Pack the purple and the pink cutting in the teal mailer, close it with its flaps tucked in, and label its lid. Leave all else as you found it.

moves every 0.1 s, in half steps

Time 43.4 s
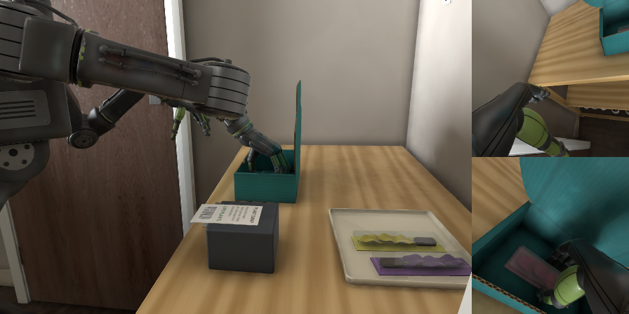C516 R517579480500600500598500481048t515515625i521578626m504577625r487576622l472574609e494514409 L461562540499600500410499456096t515512623i521394624m504394625r487393622l472396602e375554533

Rt500492500m500508500
Rt500496499
Rl500503500
Rl499503500
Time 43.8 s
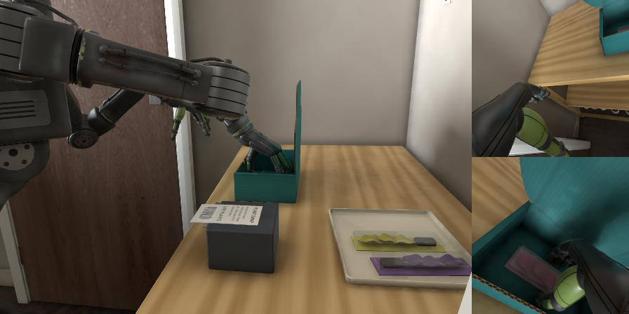C516 R517579480500600500598500481064t515507624i521586626m504586625r487587622l473587609e494514409 L461562540499600500410499456096t515512623i521394624m504394625r487393622l472396602e375554533

R498496498
R498486498
R500472498
R500450498
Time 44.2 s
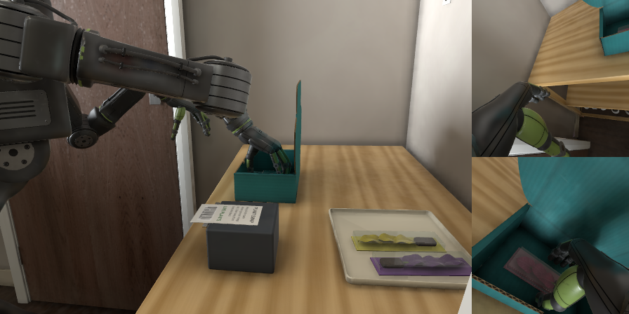C516 R517576480500600500598500481064t515507624i521586626m504586625r487587622l472589609e495513409 L461562540499600500410499456096t515512623i521394624m504394625r487393622l472396602e375554533

R496430498t500500501
R493414490502504500500e515452487
R487412475504508500500
R475434444508514500500
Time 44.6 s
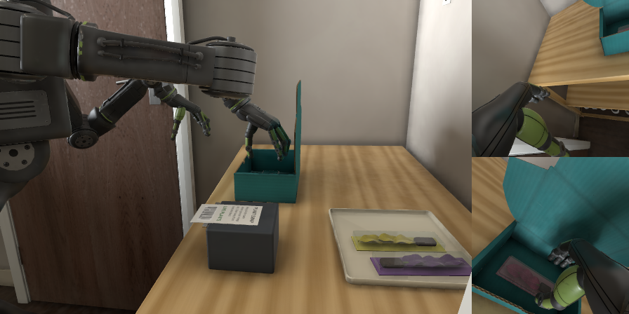C516 R516560478501600502598500478064t515507625i521587626m504586625r487587622l472589609e497504406 L461562540499600500410499456096t515512623i521394624m504394625r487393622l472396602e375554533

R465464414514522501500
R464482396516526501500e517484411
R468486392518528501500e513460411
R476490390518530503500e506470404
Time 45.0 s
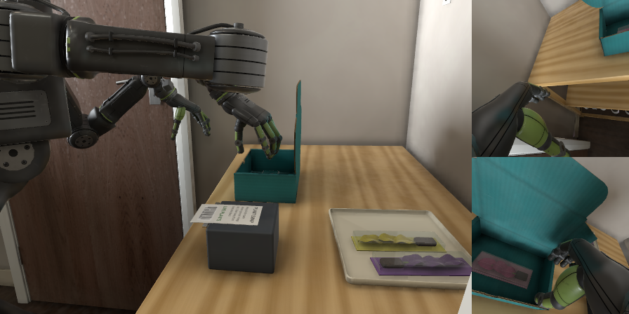C516 R509554459502599513592503462064t515507625i521587626m504586625r487587622l472589609e501500388 L461562540499600500410499456096t515512623i521394624m504394625r487393622l472396602e375554533

R486496391518532503500e498492394
R510504392516532505500
R534508398512532505500
R555512411508532504500
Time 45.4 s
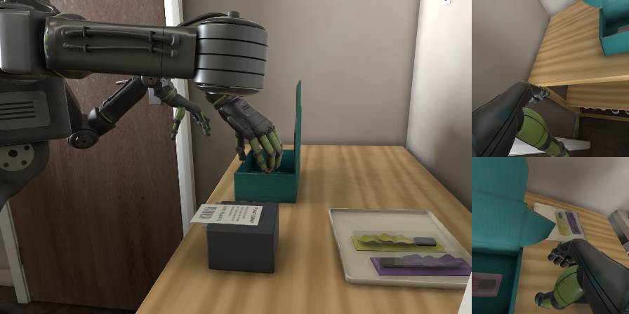C516 R510554440504597523583510444064t515507625i521587626m504586625r487587622l472589609e499500365 L461562540499600500410499456096t515512623i521394624m504394625r487393622l472396602e375554533

R569518424504532502500
R578518432500530502500e486498461
R582518437496530502500e491496475
R582514439496532500500e495496486
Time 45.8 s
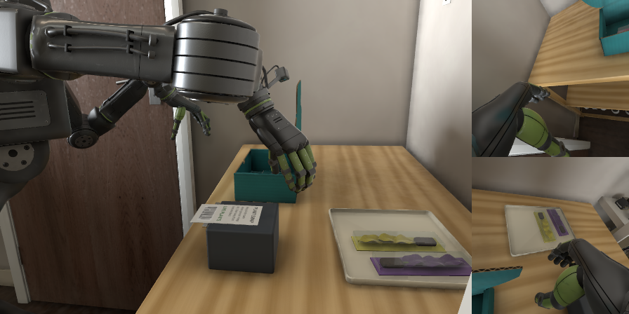C516 R528558422508597523565513425064t515507625i521587626m504586625r487587622l472589609e495500355 L461562540499600500410499456096t515512623i521394624m504394625r487393622l472396602e375554533

R582514437494534500500
R580512435494534500500
R578512434494534500500
R574508434492536498500
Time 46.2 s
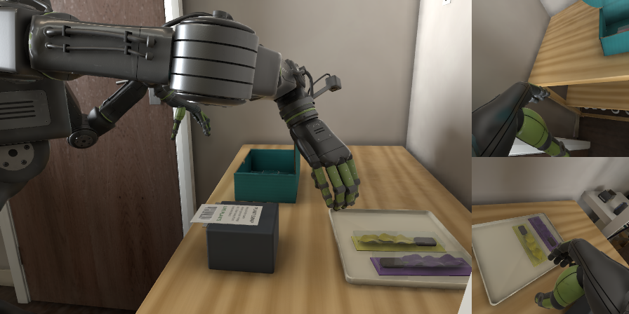C516 R543561410511598518547510412064t515507625i521587626m504586625r487587622l472589609e495501355 L461562540499600500410499456096t515512623i521394624m504394625r487393622l472396602e375554533

R570506434492536496500
R566504434492536496500
R564504434492536496500e508500527
R558502433492536496500e510500533
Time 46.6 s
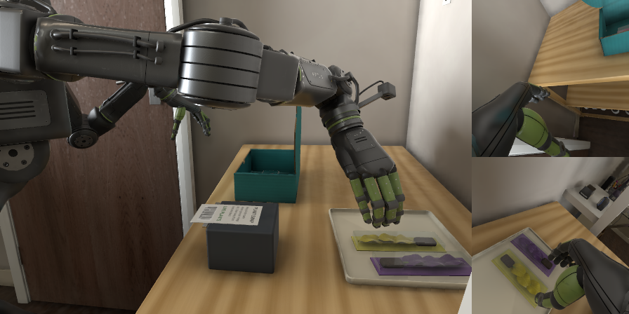C516 R561564394517598507519504402064t515507625i521587626m504586625r487587622l472589609e497502360 L461562540499600500410499456096t515512623i521394624m504394625r487393622l472396602e375554533

R552500439494532496500e508504533
R541498448494526496500e506506530
R528498462496520496500e506506526
R513498479498512496500e505500516
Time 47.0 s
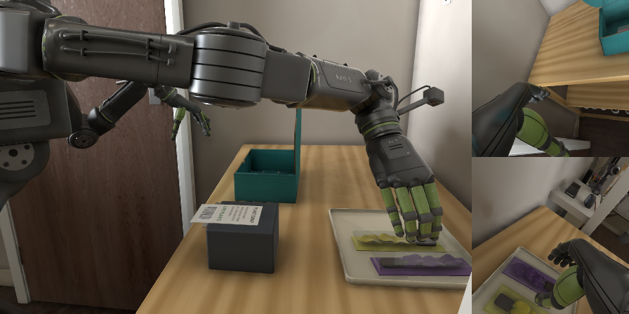C516 R571564382520598500499500400064t515507625i521587626m504586625r487587622l472589609e498503366 L461562540499600500410499456096t515512623i521394624m504394625r487393622l472396602e375554532

hold
R498496500
hold
hold
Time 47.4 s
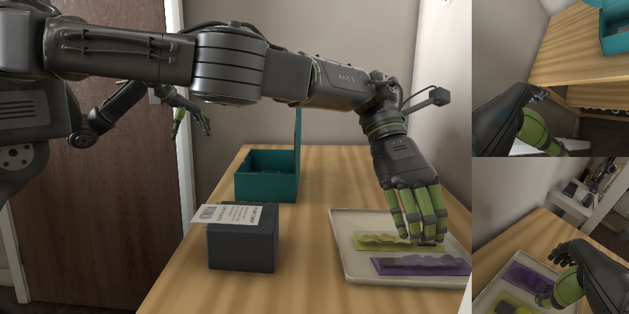C516 R571564381521598499497500400064t515507625i521587626m504586625r487587622l472589609e499502366 L461562540499600500410499456096t515512623i521394624m504394625r487393622l472396602e375554532

hold
R498498502
hold
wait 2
R496518500t500503500i500496500m500497501r500496500l500497500
